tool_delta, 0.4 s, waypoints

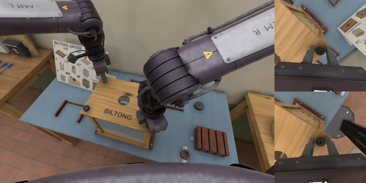R 43 435 165, 0 100 0, 35 0 -94, 33. L -158 435 395, 0 100 0, -38 0 92, 33. Base. Head -4 54. Camera 740, 0 81 58, 100 0 0

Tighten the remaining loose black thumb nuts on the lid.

R500500500500500403500 L500500500500500404500 B500500500
